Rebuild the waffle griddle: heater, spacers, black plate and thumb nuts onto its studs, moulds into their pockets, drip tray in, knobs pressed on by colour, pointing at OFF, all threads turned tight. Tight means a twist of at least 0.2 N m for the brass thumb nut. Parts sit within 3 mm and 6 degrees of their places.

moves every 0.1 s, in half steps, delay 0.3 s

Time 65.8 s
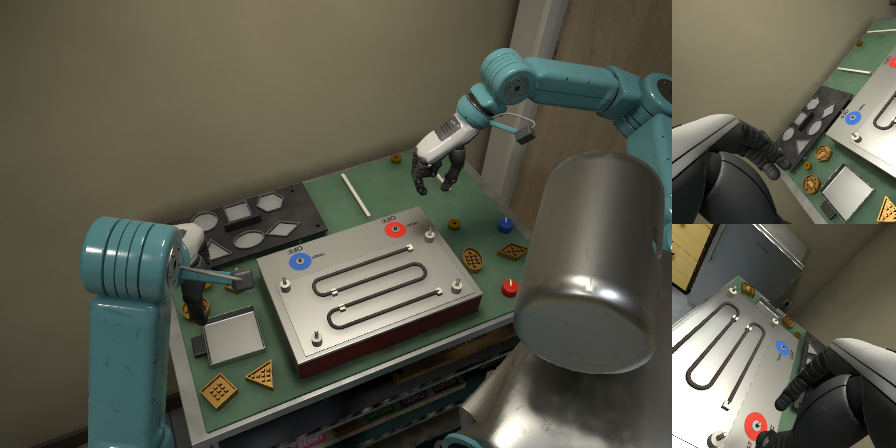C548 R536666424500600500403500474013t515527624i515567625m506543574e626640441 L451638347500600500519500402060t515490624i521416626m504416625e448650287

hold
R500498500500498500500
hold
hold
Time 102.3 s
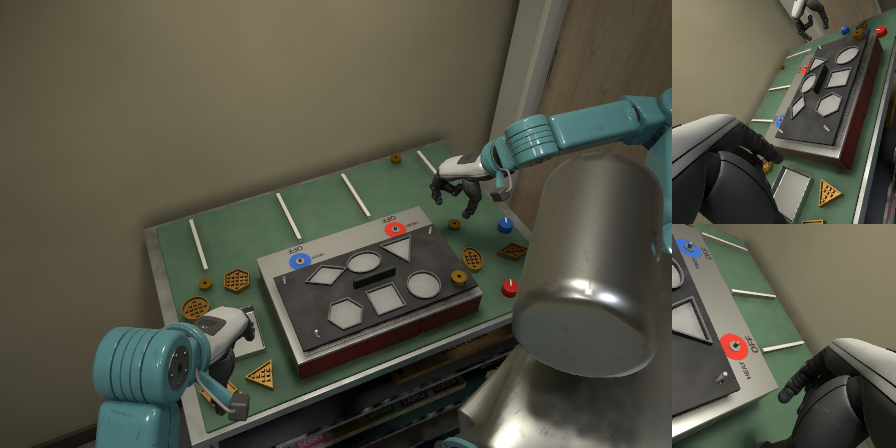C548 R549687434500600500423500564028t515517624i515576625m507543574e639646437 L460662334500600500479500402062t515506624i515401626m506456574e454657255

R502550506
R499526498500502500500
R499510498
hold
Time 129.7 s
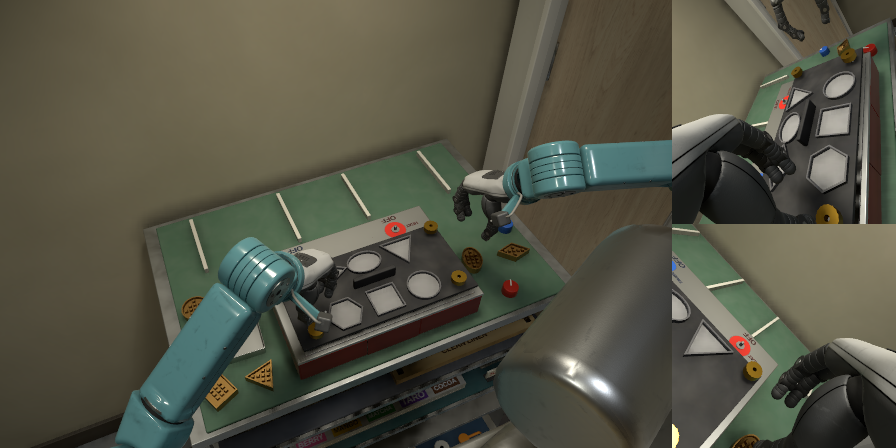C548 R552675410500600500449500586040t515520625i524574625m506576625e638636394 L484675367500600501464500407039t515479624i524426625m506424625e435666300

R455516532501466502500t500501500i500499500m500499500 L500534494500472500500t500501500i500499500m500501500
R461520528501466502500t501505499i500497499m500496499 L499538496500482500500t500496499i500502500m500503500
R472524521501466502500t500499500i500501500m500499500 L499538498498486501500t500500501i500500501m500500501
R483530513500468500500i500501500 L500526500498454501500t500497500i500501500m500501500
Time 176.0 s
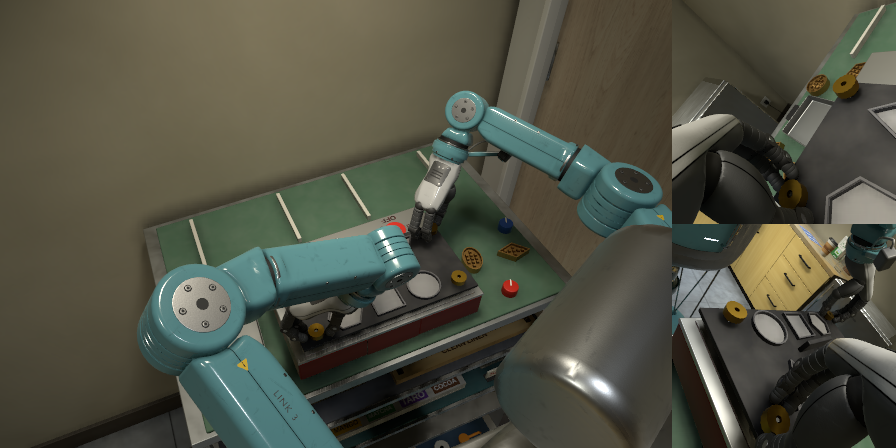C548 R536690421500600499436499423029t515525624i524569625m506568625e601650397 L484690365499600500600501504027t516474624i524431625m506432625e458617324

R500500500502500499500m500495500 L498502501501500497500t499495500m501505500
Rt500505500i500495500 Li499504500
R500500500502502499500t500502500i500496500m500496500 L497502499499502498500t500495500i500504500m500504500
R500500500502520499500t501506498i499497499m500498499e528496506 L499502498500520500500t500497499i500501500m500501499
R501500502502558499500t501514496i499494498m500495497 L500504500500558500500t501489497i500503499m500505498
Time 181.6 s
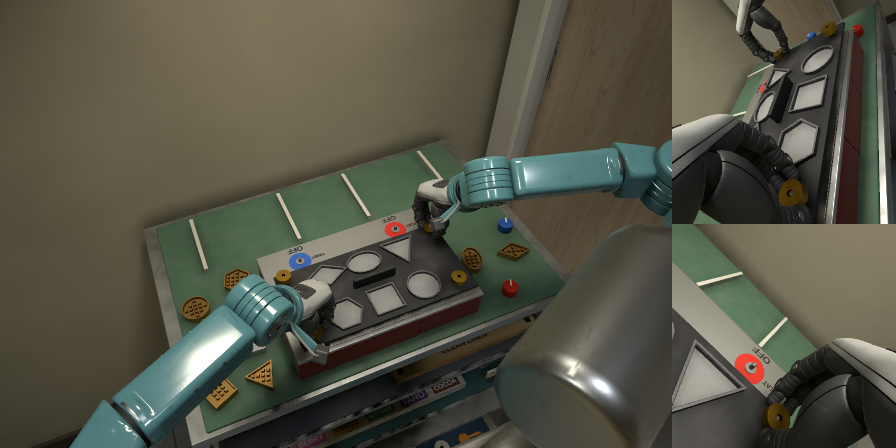C548 R536690420500600500459500591021t515529624i525564626m507566626e620640397 L484690365500600500460500409021t515471625i524435625m506435626e432639284

R501500502500530500500i497485494m499484493 L501500502500530500500t502470487i498517494m500515493
R501500502500526500500t508529488 L501500502500526500500t501471488
R503500501500524500500 L502500499500522500500
R503500501500520500500 L502500499500520500500t498471487m500513494e502498510
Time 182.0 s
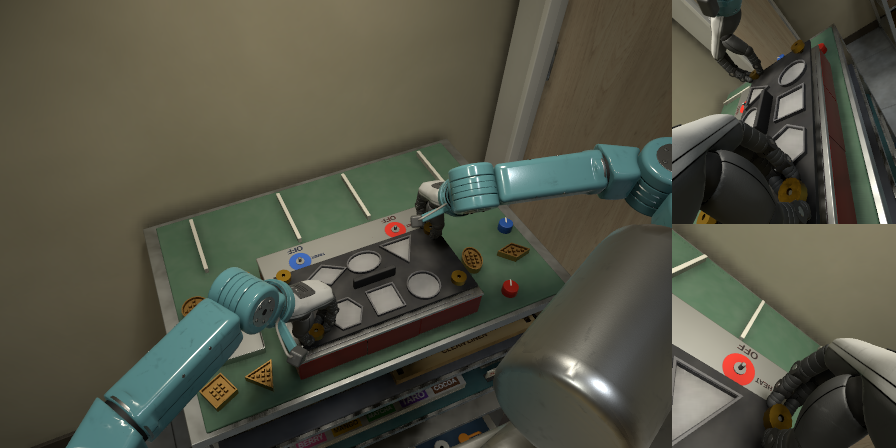C548 R536690420500600500484500599016t512532623i524562625m506565625e614639397 L483690365500600500437500422016t517468624i524436625m506437625e432641285

R503500501499518498500e486492497 L502500499500518500500
R503500501499516498500t511530488i497486495 L502500499500516500500
R503500501500516500500 L504500499500516500500t495471488m499512495
R503500501500516500500 L504500499498516501500
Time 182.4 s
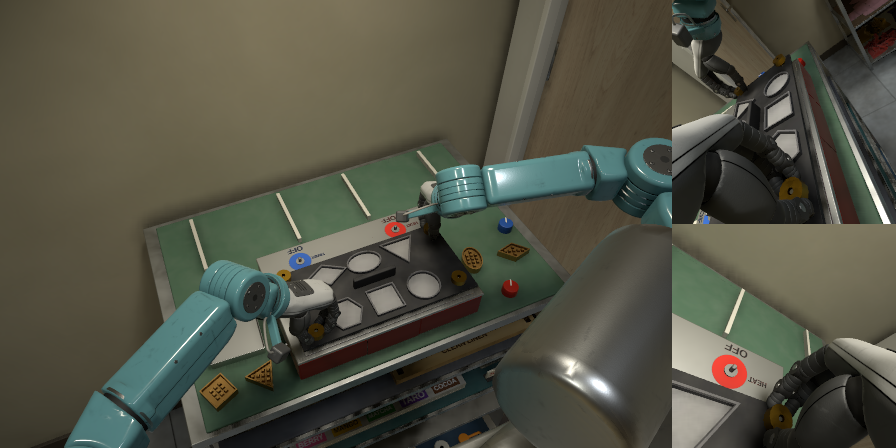C548 R535690420500600500500500600016t510532623i524561625m505565625e609639397 L483690365500600500425500434016t520468624i524436625m506439624e432641287

R503500501500516500500 L504500499498516501500
R504500500500516500500t512530487m500483493 L502500499500516500500t493471487m500511495
R504500500500514500500 L501500497500514500500
R502500499499512498500 L501500497500510500500
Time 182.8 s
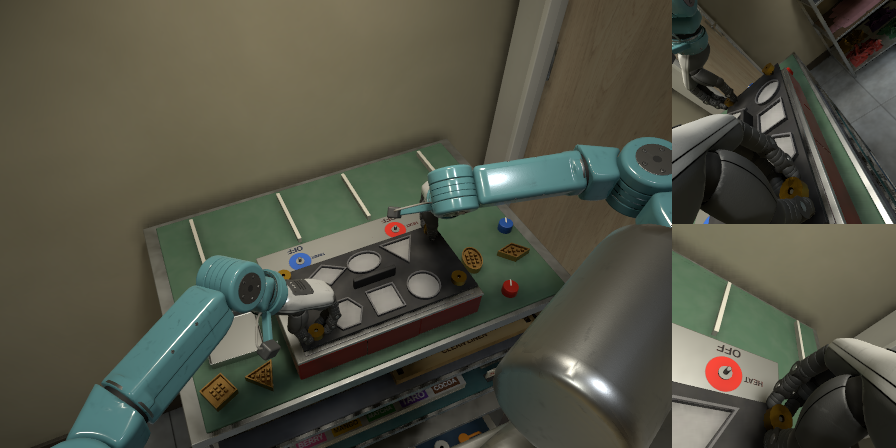C548 R535690420500600500511500599016t510532623i524561625m505565625e606639396 L483690365500600500418500442015t521468624i524436625m506440624e432641289

Rt513530487 L502500499501506502500
Lt491471487
R506500500t506529487m500482492
hold
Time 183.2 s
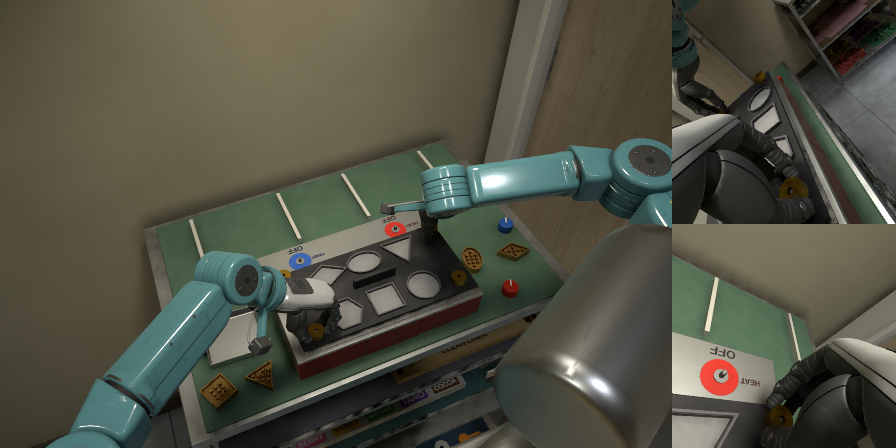C548 R535690420500600500519500598016t514532624i524560625m506565625e604639396 L483690365501600500414501449015t521468624i524435625m505440624e432642290

R507500497t499519493i498491497m499487495 L503500497t496479492i498513496m500508497
R511500496500500500500t496504499i500498499m499496499 Lt497492498i499505499m500503499
R513500495500496500500t495496501i500501500m499501500 L504498494498498501500t500501500i500499500m500499500
R513500495498492501500t495496501i500502500m500502500 L504498494498494501500t499501500i500499500m500499500
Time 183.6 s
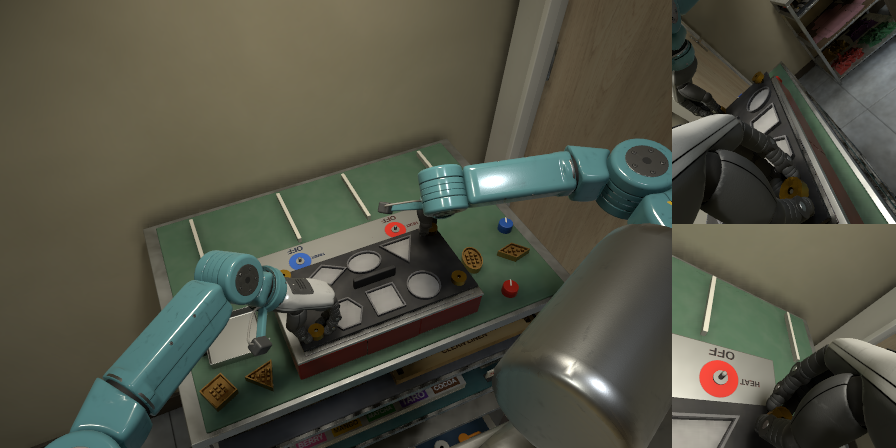C548 R535690421500600500521500598010t524537622i523559624m507565625e603639396 L483690365500600500413500450015t521468624i524435625m505440624e432642291

R512500498498486501500t495496501i500502500m500502500 L504500494500486500500t499502500i500498500m500498500
R510500498500466500500t496497500i499501500m500502500 L505500496500468500500t499502500i500498500m500498500
R506500500500448500500t497495500i499503500m500504500e549496505 L503500497500450500500t499505500i500495500m501495500
R504500499500438500500t496494500i499503500m500503500 L502500499500440500500t497505500i500495500m501495500e498484473
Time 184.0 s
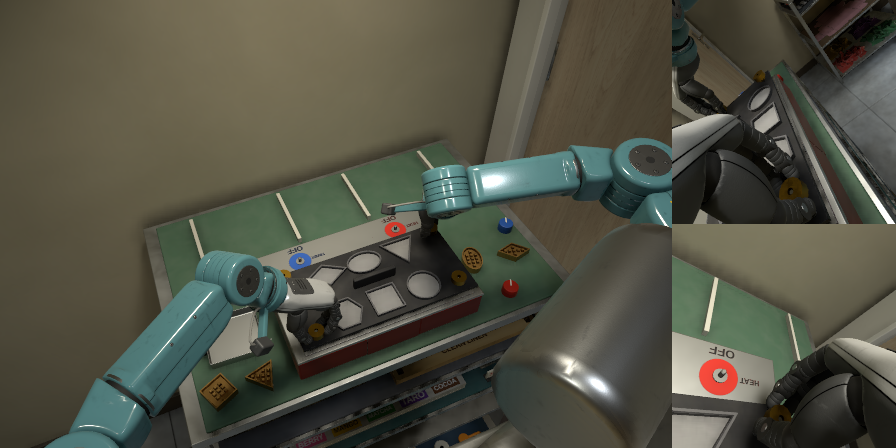C548 R536690420500600500518500598017t523533623i525562625m506567626e605639396 L483690365500600500415500448019t522469624i524433626m505438625e432641290

R501500497500442500500t495494500i499504499m500501500 L500498500500442500500t496504500m502494500
R500500500500462500500t497497500i499503499m500499500 L500498500500464500500t496502500i500497500m501497500
R500500500 L500500500499486498500t497500500i500501500m501499500
Rt500501500i500500501 Lt498500500i500503500m500501500
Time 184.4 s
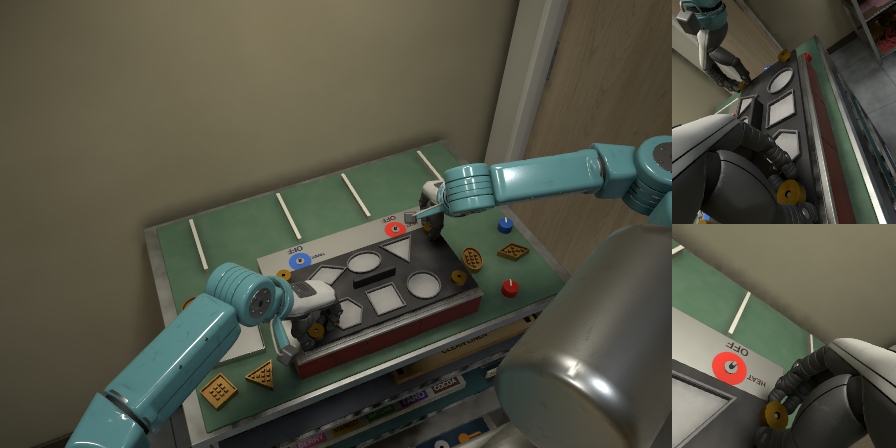C548 R537690420500600500487500599027t518527624i524567626m506570626e614638397 L484690365500600500435499424027t520474624i524430625m505433625e432640285

Ri500499501
Rt500502501m500497500 Lt499498500m500502500
R496500501t500507501i500494500m500495500 L498500501503500501500t499492500i500505500m500505500
R494500502t500509501i500494500m500495500 L497500503t500491500i500505500
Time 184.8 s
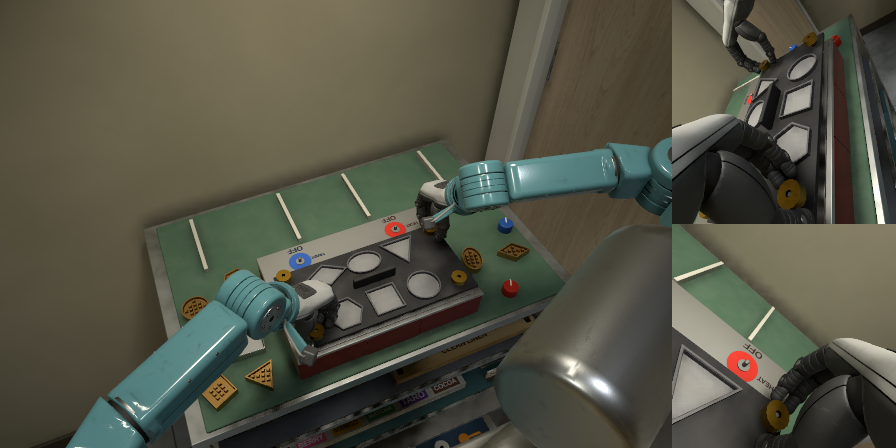C548 R537690420500600500470500595031t515524624i523570625m506569626e618639397 L484690365500600499449500414030t516475624i524429625m507430625e432639284

R494500500t500506500i500494500m500494500 Lt500496500i500505500m500505500
R497502499500506500500t500502499i500498499m500499499 L500500500500506500500t500502500i500501500m500502500
R498502501500522500500t501513496i499493498m500494497 L500502500500522500500t501489496i499506498m500505498
R497502499500538500500t503525491i498488496m500489495 L498502501500538500500t502476492i498511497m499509496
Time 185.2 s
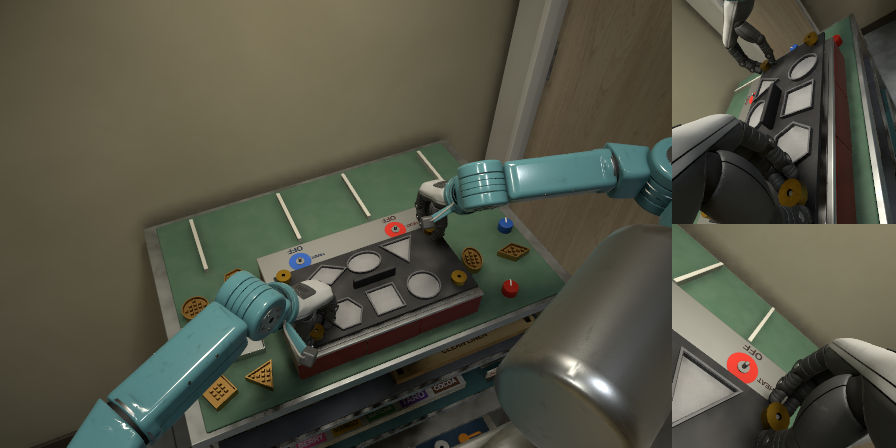C548 R536690420500600500471500596022t515529625i524566626m506566626e618639397 L483690365500600500449500414021t515470624i524434626m506434625e432639284

R498500501500540500500t504532486i498484494m500484493 L500500500500542500500t503468487i498515495m499514494
R498500501500536500500t506531486 L501500502500536500500i498515495
R500500500500530500500t507531487i498485495m499483493 L501500502500530500500i498517494
R500500500500526500500t509531487 L503500501500526500500
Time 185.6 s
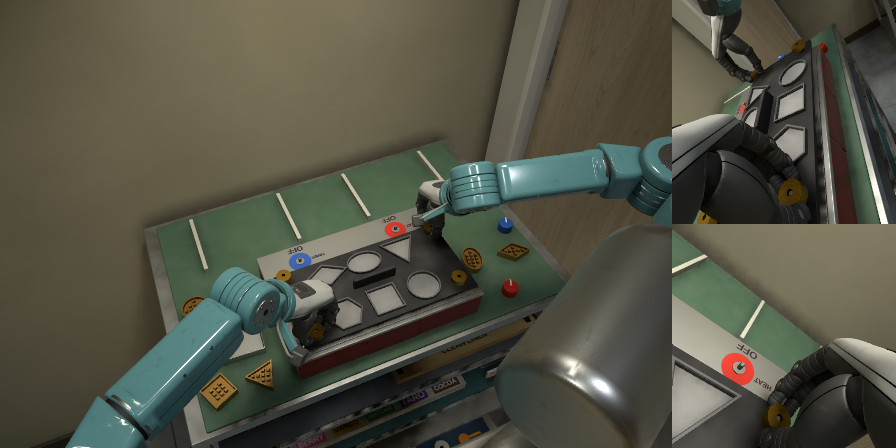C548 R536690420500600500485500599018t514531624i524563625m506565625e614639397 L483690365500600500437500423018t516469624i524435625m506437625e432640285

R500500500500522500500 L502500499500524500500t499471487
R500500500499520498500 L502500499500522500500t498470487
R502500499499518498500t512531486i497488495e481494496 L502500499500518500500
R502500499500518500500 L502500499500516500500t496471487e503496514
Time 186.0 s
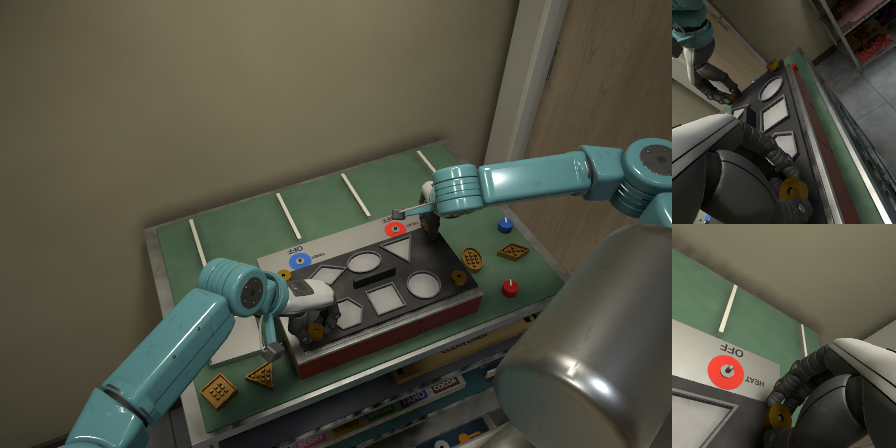C548 R536690420500600500505500600016t511532624i525562625m507565625e608639397 L483690365500600500422500437016t519468624i525436625m506438624e432641288

R502500499500516500500t514531487 L502500499499516503500
R503500501500516500500 L502500499499516503500t494471487
R503500501500516500500t515531486i497487495m499482491 L502500499500514500500
R502500499500516500500 L502500499500514500500
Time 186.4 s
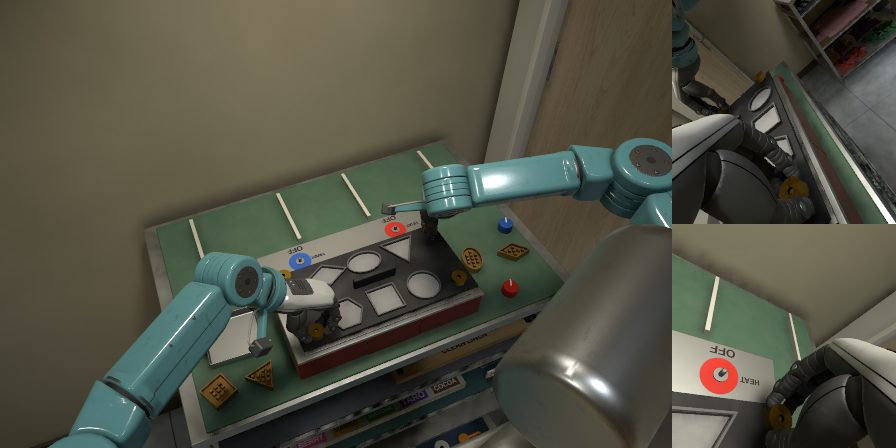C548 R535690420500600500520500598016t509533624i525561625m507565625e604639396 L483690365501600501413501450015t521468624i525435625m505439624e432641290

R502500499500514500500t516531486m498482492 L502500499500514500500t492471487
R502500499500512500500 L502500499500512500500
Rt517532486m498481492
R501498502 Lt490472487
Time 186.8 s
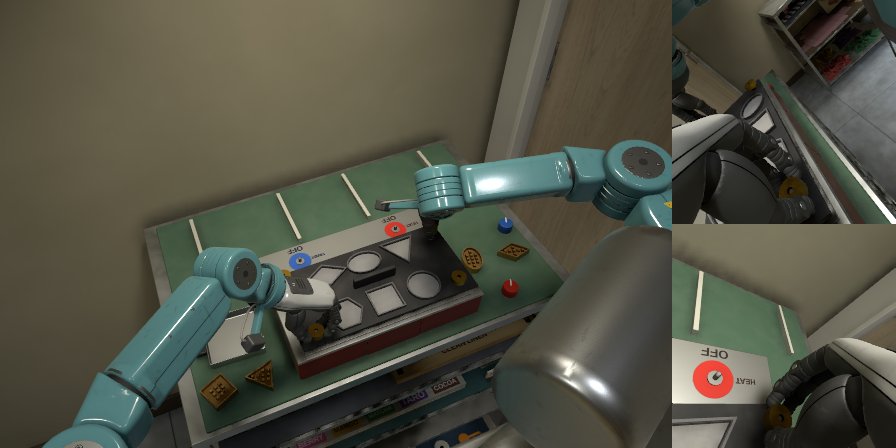C548 R536690420500600500530500595016t510532624i525561625m507565625e601639396 L483690365500600500409500459015t522467624i525436625m505439624e433641292

Ri495485495m501484493
hold
Rt513524491i497488496m500488495 Lt496479492i497512496m501508497
R501500502500500500500t505508498i499495498m500496498 L504500499t497493498i499504499m501503499
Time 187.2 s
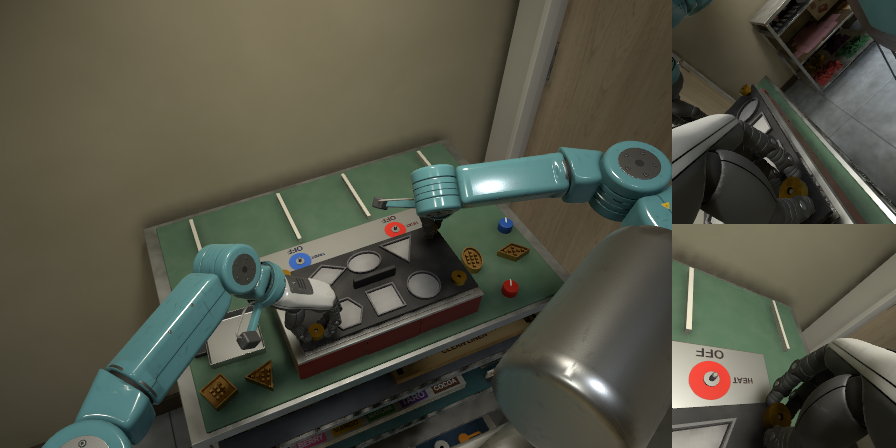C548 R536690420500600500534500594015t511533624i526562625m505564625e600639396 L483690365500600500407500463015t521467624i525436625m505439624e433642293

R501498502501498502500t500499500i501500500m499500500 L504500499498498501500t500501500i500499500m500499500
R501498502501494502500t500499500i500501500m500501500 L504500499498492501500i500499500
R500498500500484500500t500499500i500502500m500502500 L504500499500490500500t499501500i500498500m500498500
R500500500500460500500t501499500i500503500m500503500e534494504 L502500499500490500500t499501500i500497500m500497500
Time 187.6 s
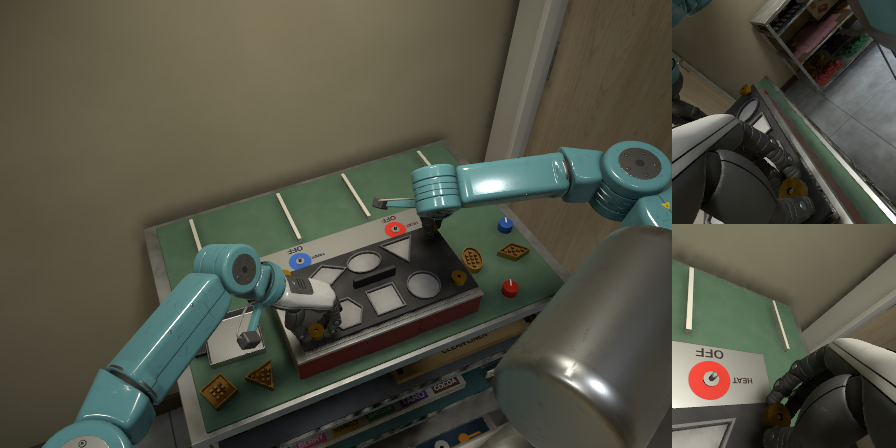C548 R536690420500600500534500594016t511532624i525562625m505564625e600639396 L483690365500600501407500463015t522468624i525436625m505439624e433642293

R500500500500436500500t502494500i500506500m500506500 Lt499503500i500496500m500496500
R502500499500422500500t504494500i499505500m501505500 L502500499500496500500i500498500m500496500
R500502500500424500500i499503500m501502500e569506506 Lt500502499m500498500
R500500500500452500500t503499500m502499500 L498500501t499502500
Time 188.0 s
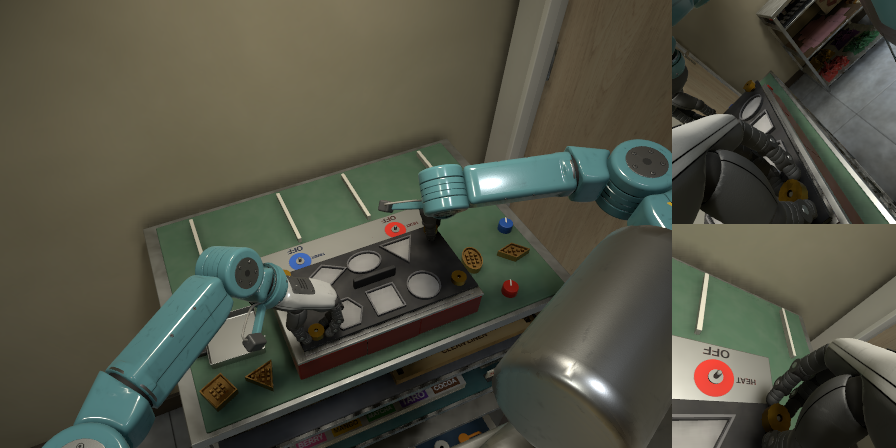C548 R536690420500600500520500598021t510529624i526564625m505566625e604639396 L484690365500600500410500457021t521471624i525433625m505437625e433641292

R500498500500482500500i499500500 Lt499501500
hold
Lt497501500i499500500m501499500
Rt500502500i500498500m500497500 Lt496501500
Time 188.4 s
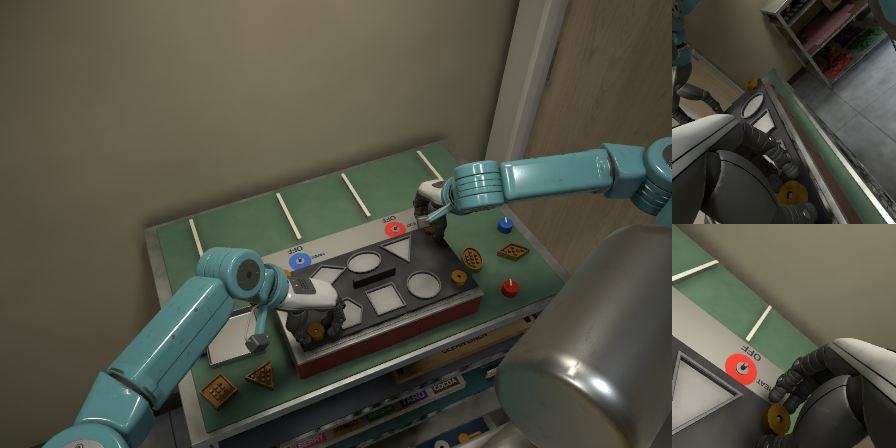C548 R536690420500600500472500596031t514524624i525569625m506570625e617639397 L484690365500600500410500456026t521473624i525431625m505433625e433641292

R502502499t500508500i500492500m500495500 Lt496501500m501498500
Rt500509500i500491500m500495500 Li499500500
R502502499498502501500t500504500i500495500m500495500 Lm501499501
R500502500498506501500t501504499i499498499m500497499
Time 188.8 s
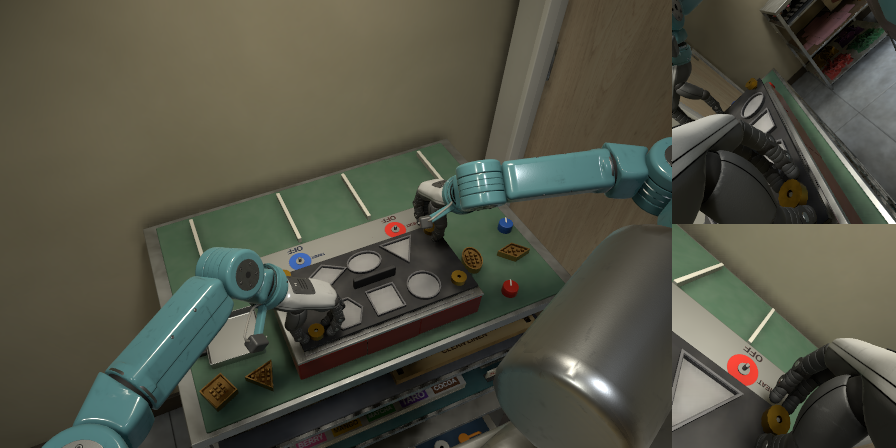C548 R536689420500600500470500596029t515525624i524569625m507568625e617639397 L484690365500600500410500456028t518475624i525431625m505433625e433641292

R500502500500522500500t502516494i498493497m499492496 Lt499500500
R499502498500538500500t503528489i497487495m499487494
R500500500500542500500t504530487i497485495m499485493
R500500500500536500500m499484493
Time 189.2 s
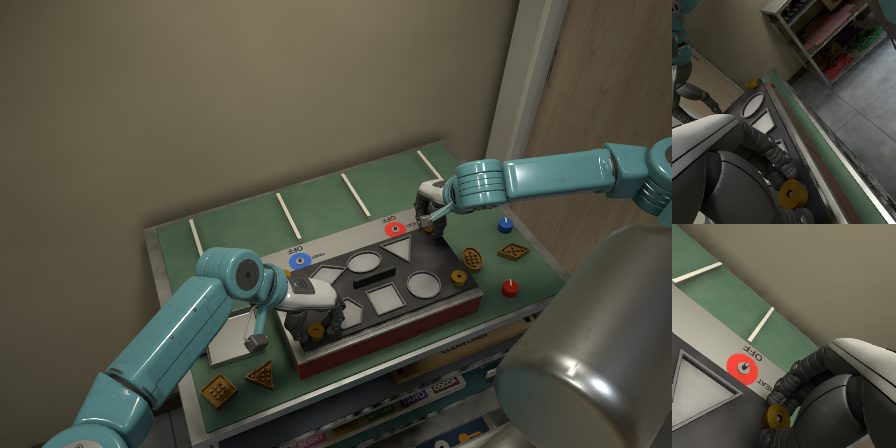C548 R536690420499600499472500596020t515529625i524563626m507565626e617640397 L484690365500600500410500456029t516475624i524431625m506431625e433641292

R500500500500530500500i498485495
R503500501500526500500e477492496
R503500501499522498500
R503500501499520498500
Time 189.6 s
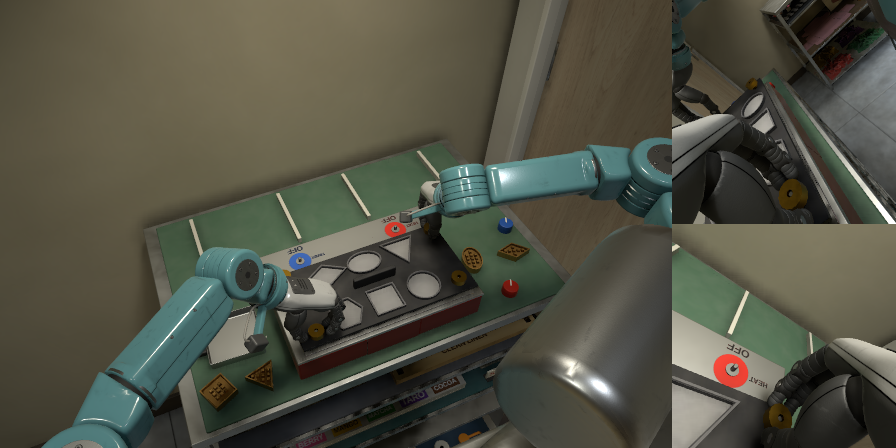C548 R536690420499600500498500600017t513532623i524562625m506565625e610639397 L484690365500600500410500456029t515475624i524431625m506431626e433641292

R501500502500518500500
R503500501500516500500t510528488m500484493
R503500501500516500500
R503500501500516500500
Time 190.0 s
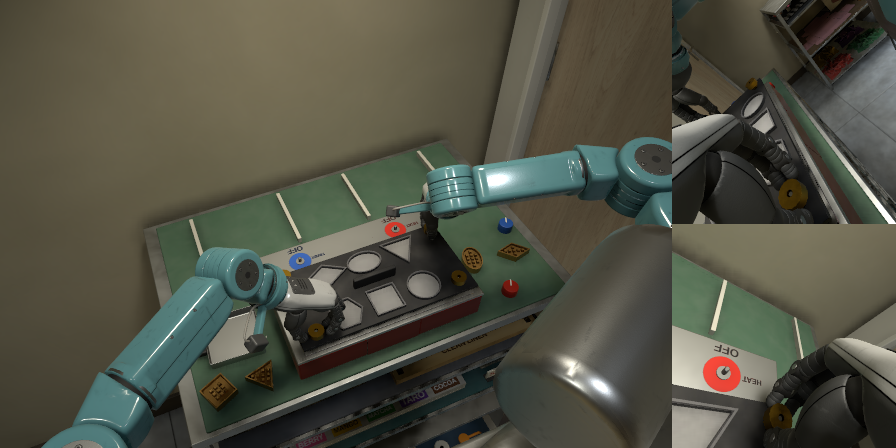C548 R536690420500600500515500599016t510532623i525561625m506565625e606638396 L484690365500600500410500456029t515475624i524431625m506431626e433641292

R503500501500516500500t512528488
R502500499499514498500
R502500499499514498500t514529488m499483493 Lm500500499
R503500501500512500500
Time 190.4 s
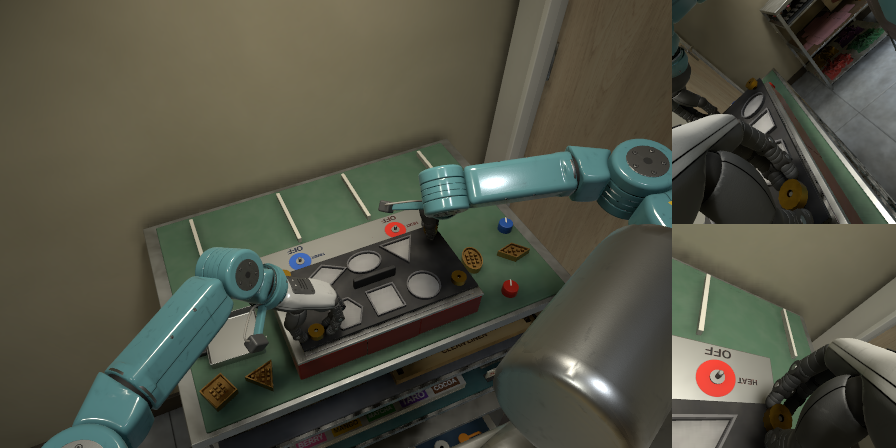C548 R536690420499600500526500597015t509532623i525560625m507565625e603639396 L484690365500600500410500456029t515475624i524431625m506431626e433641292

hold
hold
R502500499498494501500t512522492i497490497m498487495 Lm500500501
R502500499498486501500t504508498i499497499m499495498
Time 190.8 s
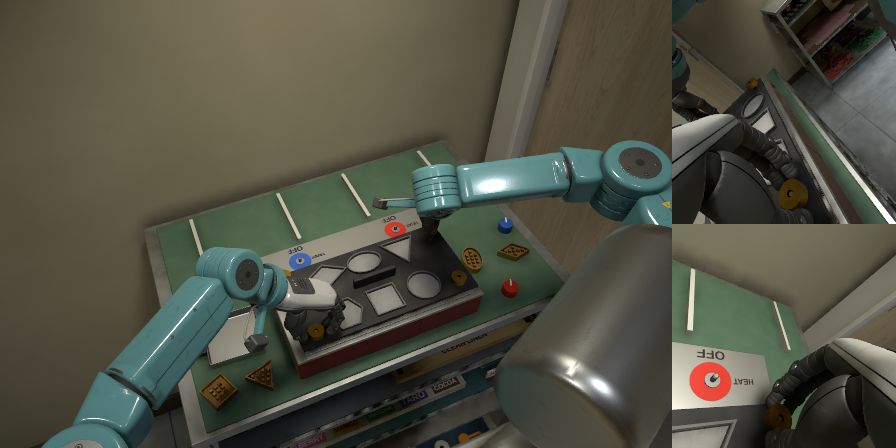C548 R536690420500600500534500594015t509532623i525560625m507565625e600639395 L484690365500600500410500456029t515475624i524431625m506432625e433641292

R502498499500486500500t500499500i500501500m500501500
R502494499499490498500t500499500
Rt500498500i500502500m501502500
Rt500498500i500502500m500502500
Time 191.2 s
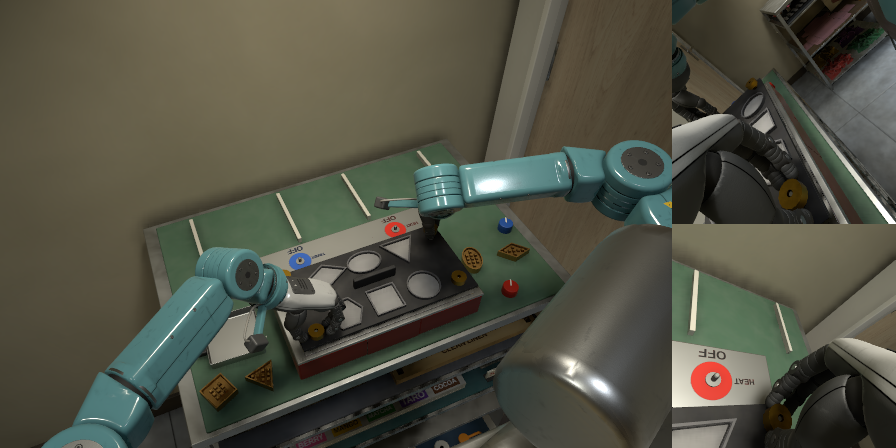C548 R536690420499600500530500595016t509532623i525561625m506565625e602639396 L484690365500600500410500456029t515475624i524431625m506431625e433641292

Rt501494500i499505500m500506500
Rt503493501i499507500
Rt505495501i498507500m500503500
Ri499504500m499500500
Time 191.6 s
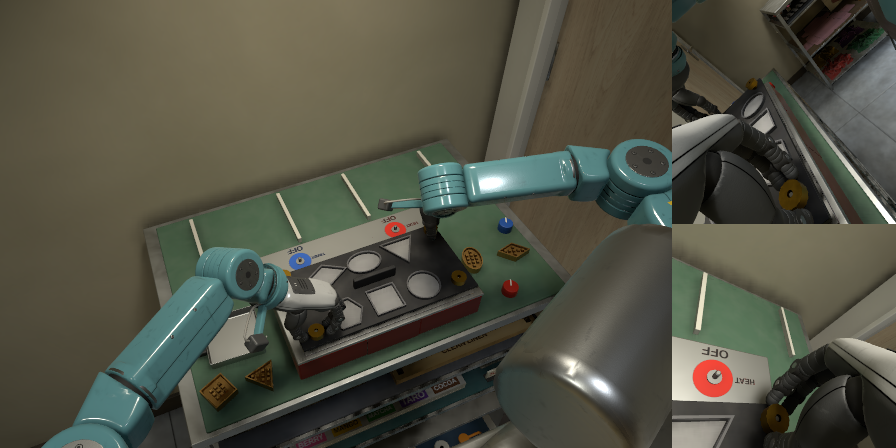C548 R536689420500600499526500597021t509529623i526564625m507567625e603639396 L484690365500600500410500456029t515475624i524431625m506431626e433641292

R500496500501498502500t503499500 L500494500t500503500i500498500m500497500
R500480500t502499500 L500478500500498500500
R500466500500492500500 L501466502500492500500i500498500
R502464493500480500500 L498466505500480500500
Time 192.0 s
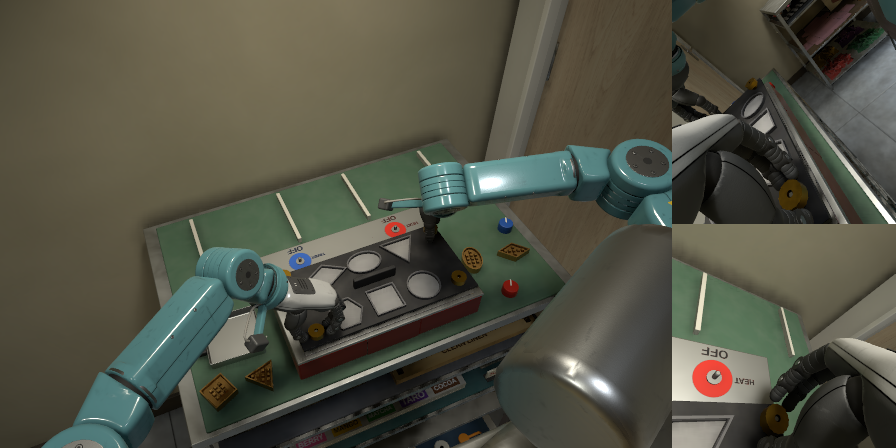C548 R536689420500600499526501597033t512523624i524571625m507572625e603639396 L484690365500600500410500456029t515475624i524431625m506431626e433641292

R505472485500470500500e532478500 L492470514500470500500
R510476470500464500500 L485476527500464500500
R514480458500464500500 L479480540500464500500e503480507
R516486447500464500500 L474486549500464500500
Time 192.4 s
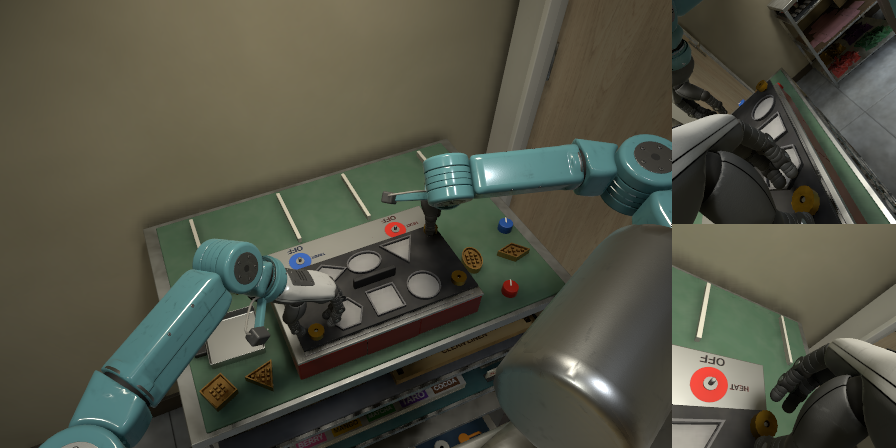C548 R536684420499600500522500598034t515523624i524571625m506571625e605636396 L484685365500600500412500452034t515478624i524429625m507429626e433639291

R518492442500464500500 L471490554501464502500
R518496442500464500500 L471494554501464502500
R517498444500464500500 L471494554503464501500
R516500442499466498500 L471496552502466499500
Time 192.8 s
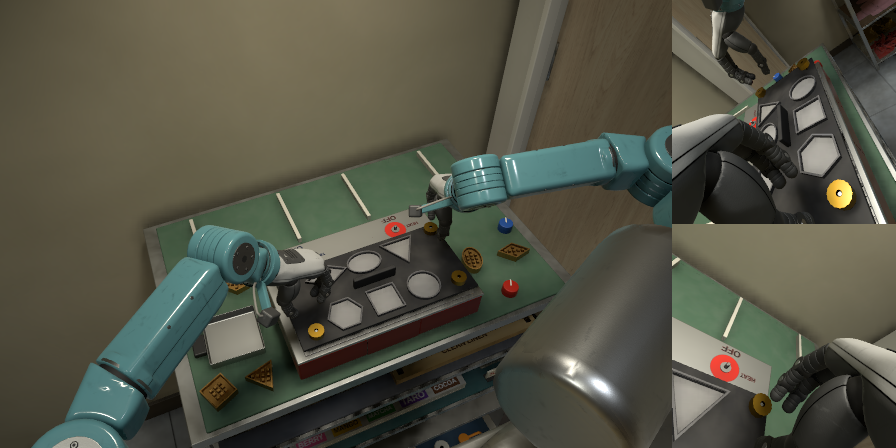C548 R539679412499600500493500600034t515522624i524571625m506571625e614633396 L479680373500600500429500429034t515478624i524429625m507429626e434636292

R515502443499466498500 L472500551500466500500e511486524
R514508452500464500500 L477508545500464500500e513480523
R512516463498464501500 L481516535501464502500
R509526477498466501500 L489526521501466502500
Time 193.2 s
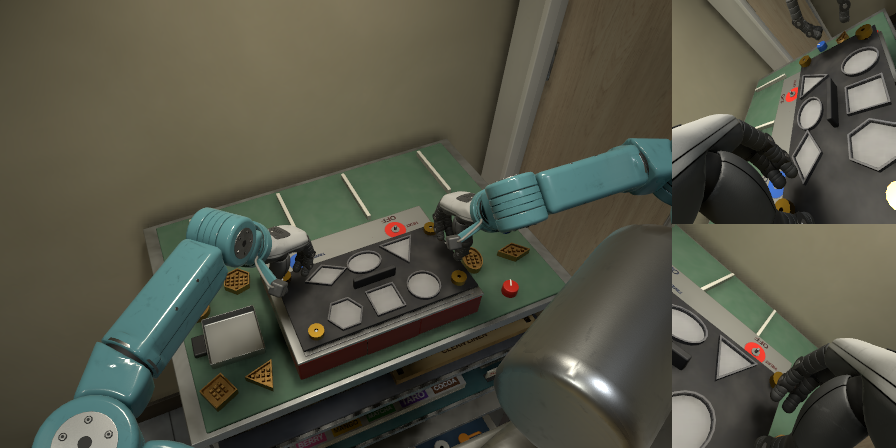C548 R542679399499600501467499594034t515522624i524571625m506571625e622633396 L473678384500600500450500413034t515478624i524429625m507429626e436634297

R502536489500472500500e526520501 L493534509501472502500
R501542497 L499540503
R500536500499486498500 L500536500502486499500
R500520500499458498500 L500524500500458500500
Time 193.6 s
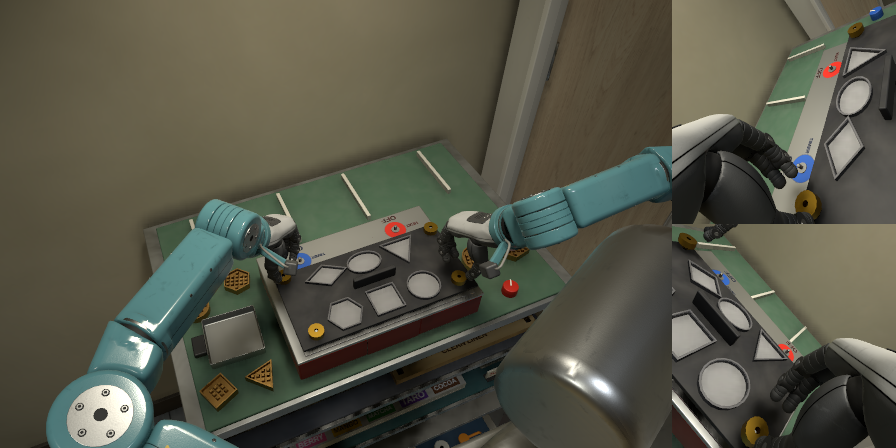C548 R545682391499600500444499583034t515522624i524571625m506571625e628637396 L469682392500600499474499403034t515478624i524429625m507429626e438631301

R500508500500428500500 L500508500500428500500e509492518
R503500501500412500500 L502498499500410500500e515488528
R501500502500406500500 L500498500502402499500
R499498503501404502500 L499498503503402501500e540472560
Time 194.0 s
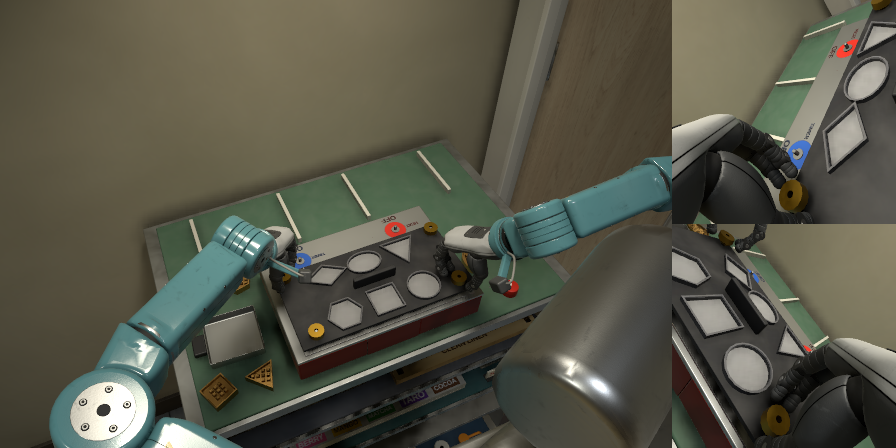C548 R545689390500600500429500571034t515522624i524571625m506571625e633641396 L468689392500600499493499400034t515478624i524429625m507429626e438631302

R501500502501404502500 L501500502500404500500
R501500502500404500500 L501500502500402500500
R500502500502400499500 L500502500500400500500e561490575
R497500499502400499500 L500500500500400500500e567484569
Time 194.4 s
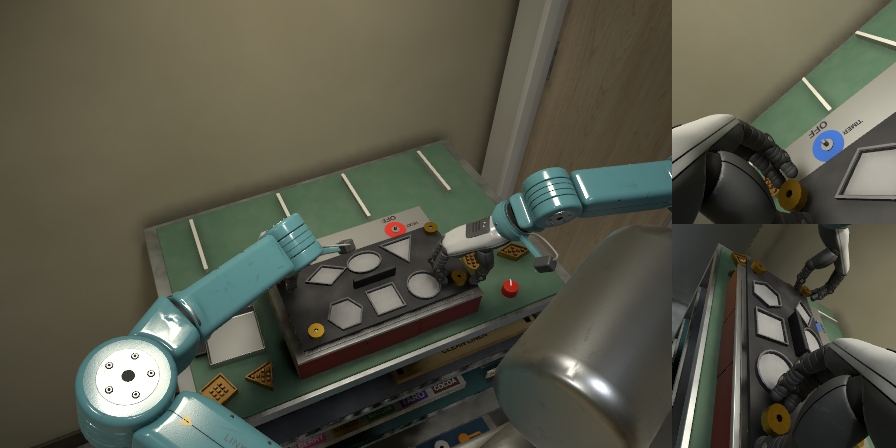C548 R545689391500600500401500512034t515522624i524571625m506571625e641645394 L469689392500600500556500417034t515478624i524429625m507429626e443628311

R499500498500402500500 L502500499501404502500
R499500498500432500500 L502500499501434502500
R499500498501470502500 L500500500500472500500
hold
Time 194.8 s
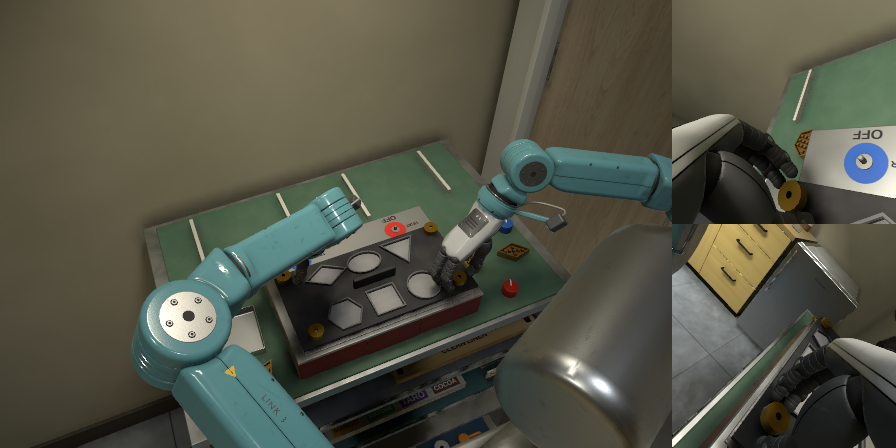C548 R545689391500600500416500445034t515522624i524571625m506571625e633650397 L469689392500600500597500475034t515478624i524429625m507429626e455624326

L502500499500500500500
R499500503
hold
Rt500501500i500499500m500498500 Lt500499501i500502500m500502500
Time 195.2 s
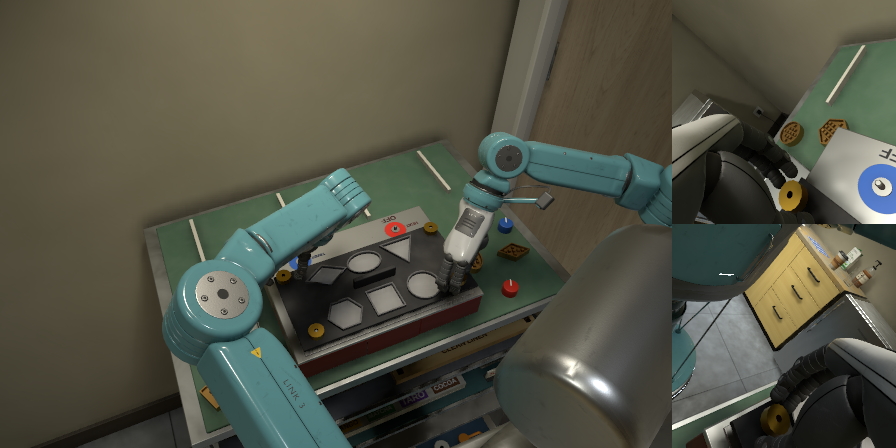C548 R545689390499600500437499422034t515522624i524571625m506571625e626652398 L469688392500600500600500505034t515478624i524429625m507429626e460625331

R500500500499500498500t500507500i500493500m500495500 Lt500493501i500505500m500506500
Rt500510500i500490500 L498500501t500490500
R501500502501502497500t500504500i500495500m500495500 L496500501499502498500t500494500i500505500m500506500
R500500500501506497500i500495500m500495500 L497500499499506498500t500495500i500505500m500506500
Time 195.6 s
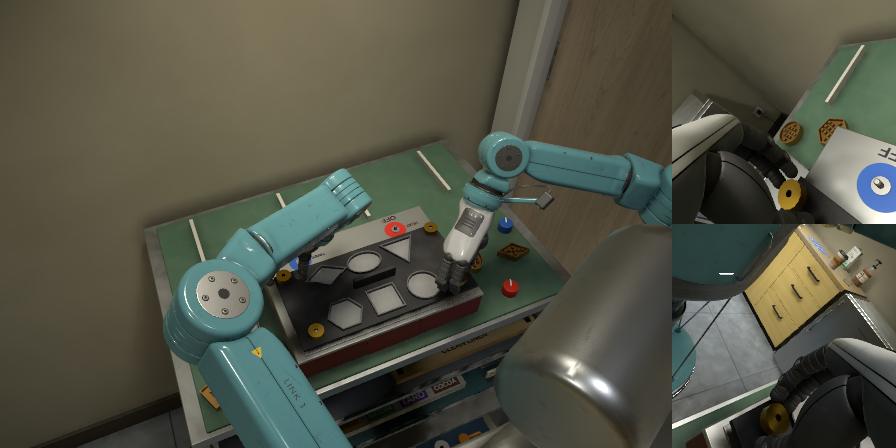C548 R545689391499600500437499422034t515522624i524571625m506571625e626652398 L469689392500600500600500505034t515478624i524429625m507429626e461625331

R500500500500540500500i499499500m500498500 L497500499502540499500t500499500i500503500m500502500e479486474
R500500500500582500500t501506499i499496499m500498499e564482488 L498500501502580499500t500492498i500502499m500503498
R503500501500602500500t501512497i499495498m500497498 L500500500500600500500t501484495i499505498m500505497
R500498500501602502500t502515496i499492497m500495497 L499500498500602500500t501478492i499508497m499508496
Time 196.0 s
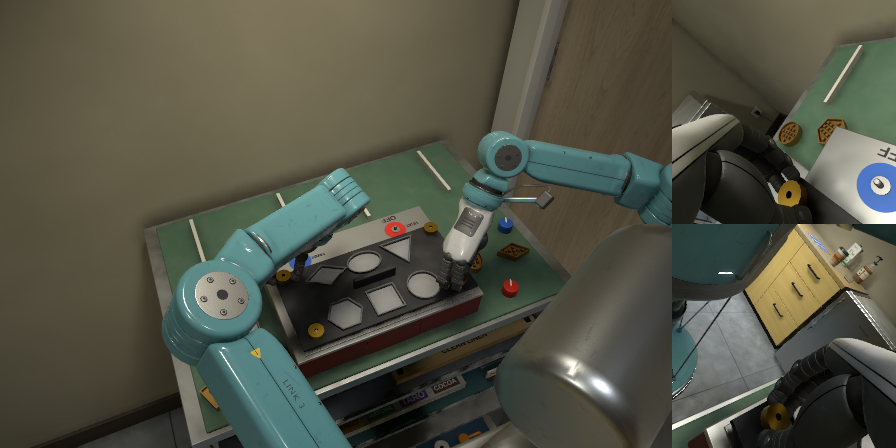C548 R545689391501600500436501423022t515528624i524565626m506565625e626652398 L469689392500600499600500503022t515472625i524435625m507436626e460625331

R498500501501598502500t502515495i498491497m500493497 L498500501500598500500m499509496
R498498501501594502500t502516495i498490497m500493497e518462491 L498498501502596499500t500480493i499509497m499510496
R498498501500594500500t502518494i498490497m500492497e494478500 L498498501502596499500
R498498501500594500500 L498498501502594499500e463526441
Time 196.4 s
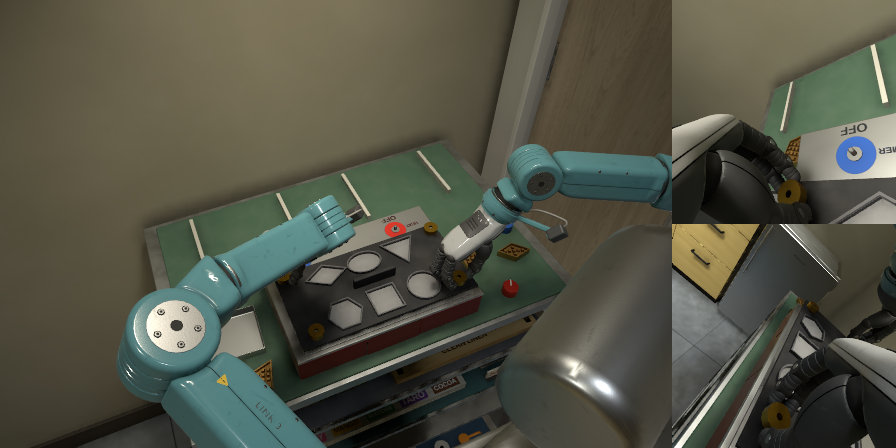C548 R545689391501600500402501478018t515530624i524564625m506564625e638647395 L469689392500600499582499443018t516470624i524437625m506436625e449624318

R499498503501596502500i498490497e453492512 L498498501500594500500
R499498503501592502500 L496498501502592499500
R499498503501588502500 L497498503502586499500
R499498503500586500500e419468505 L499498503502584499500e489550504
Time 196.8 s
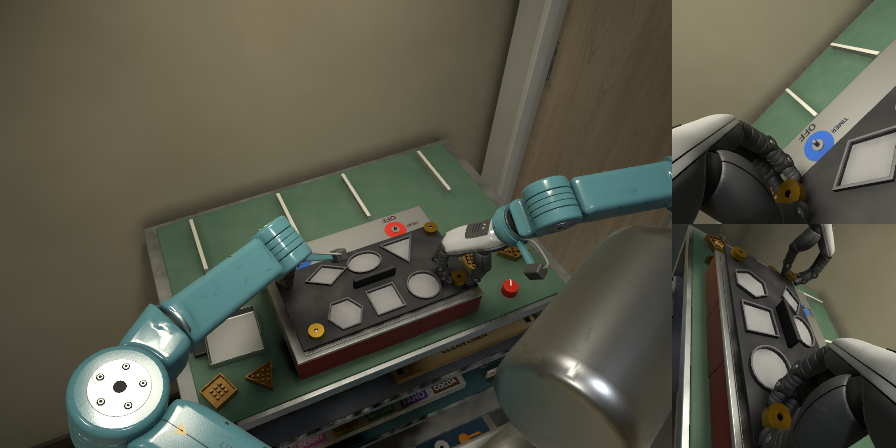C548 R545689391502600500410501544017t514531624i524563625m506563624e638642395 L469689392500600499527499404017t516469624i524437625m505437625e440629305

R499498503500590500500e410462500 L499498503500590500500e496570523
R499498503502596499500e404444490 L497498503500596500500e507570540
R499498503502602499500e399418472 L499498503499602498500
R501498502500608500500t504519494m499493497e402406456 L499498503501608497500
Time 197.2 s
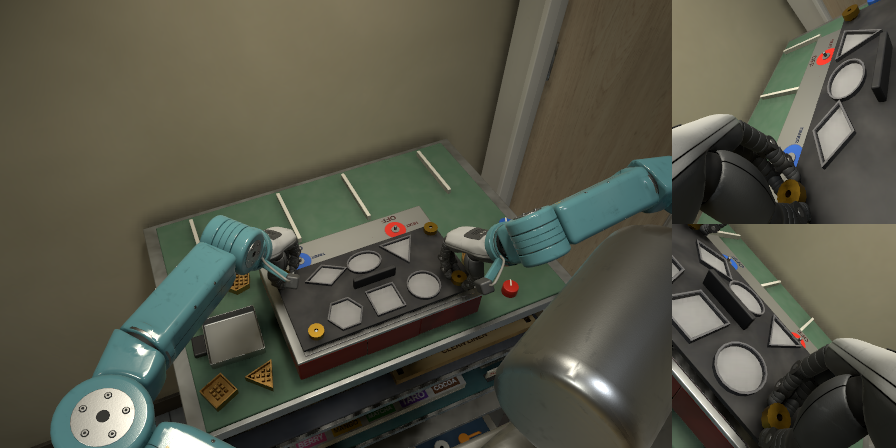C548 R545689390500600500448500585017t514530624i524563625m507563624e624639397 L469689392500600499472499404017t516469624i524437625m505437625e437637302

R501498502500614500500e407430454 L499498503501612497500
R501498502500614500500e415454456 L501500502500612500500
R501498502499582498500e444468466 L503498501500582500500t499481493i498510497
R501498502500536500500 L503496501500538500500
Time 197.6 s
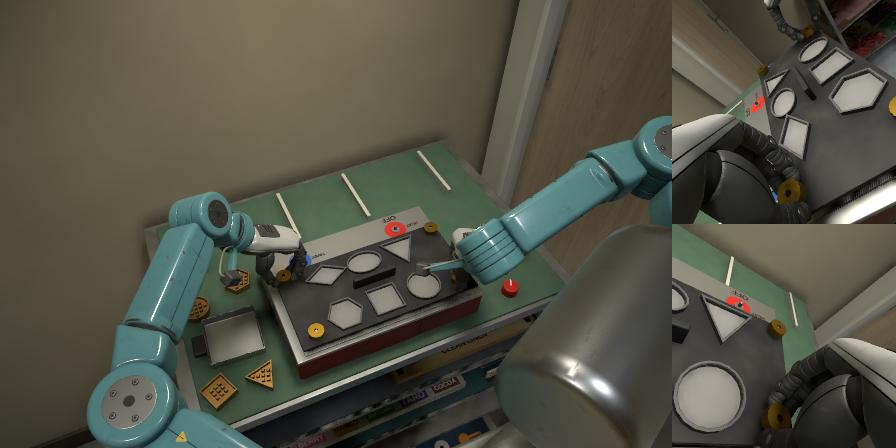C548 R545689391500600500525500597017t514530624i524562625m506563624e604624392 L468689392500600500411500454017t516469624i524437625m505437625e441647314

R501498502500510500500
Lt499481494
Lt498486496i498507498m501507498
Rt504518495i499492498m500494498
